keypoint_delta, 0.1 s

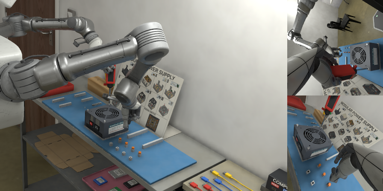R 5 803 1484, 0 100 1, 32 0 95, 6, tips 17 35 122, 18 67 124, 7 47 81, -11 44 71. L -106 637 1712, 65 75 7, -9 -1 100, 36, tips 14 -22 134, 25 -74 135, 6 -74 135, -11 -74 131. Base. Camera 922, 4 41 91, 100 -9 0

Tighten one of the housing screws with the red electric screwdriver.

R500500500499500496502500504t500500500i500500500m500500500r500500499 L501505500501500485498500515t501466490i498518494m500510497r500506498 B500500500
